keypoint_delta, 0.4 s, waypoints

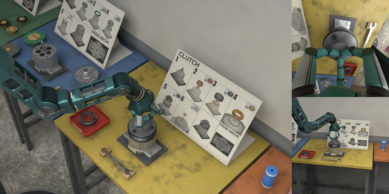R -14 1209 1026, 1 100 0, -93 1 -36, 8, tips 0 -12 136, 10 6 136, -11 6 136. Camera 2177, 0 72 69, 100 0 0

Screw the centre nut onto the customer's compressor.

R501500501500501506496500493t500499500i501500500m499500500
